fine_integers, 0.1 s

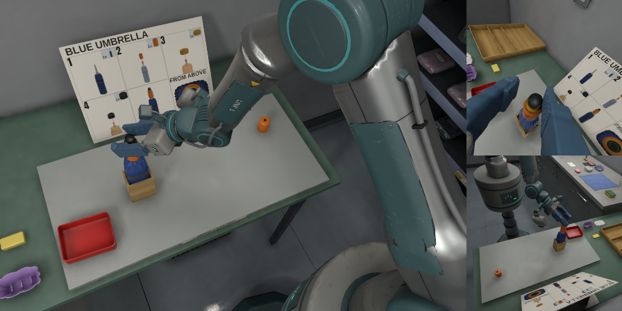R 672 88 301, 71 36 -60, 45 -90 0, 42. Base. Camera 219 310 1015, 30 -43 -85, -69 -71 12
67202,8807,30063,-25738,-6041,-12791,4230,0,0,0

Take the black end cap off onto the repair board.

67234,8796,30119,-25738,-6036,-12789,230,9,3,0
